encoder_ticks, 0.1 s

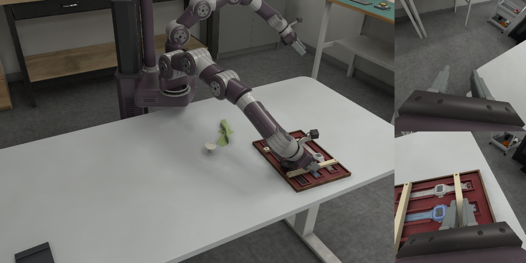R joints 52 67 21 29 -126 -62 -102, 558 -569 31, 69 28 -67, 39 -92 1, 15. L joints 14 44 15 68 -115 -22 -82, 704 280 113, 71 -16 -68, -21 -98 1, 50. Torso joints 562. Base. Camera 142 -1607 869, 1 83 -56, 100 0 1
2642,2808,2287,2373,619,1345,892,15,2212,2551,2214,2822,734,1800,1120,50,562,0,0,2048

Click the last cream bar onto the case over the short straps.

2640,2842,2277,2360,616,1350,892,0,2210,2555,2207,2822,723,1802,1133,50,560,0,0,2048
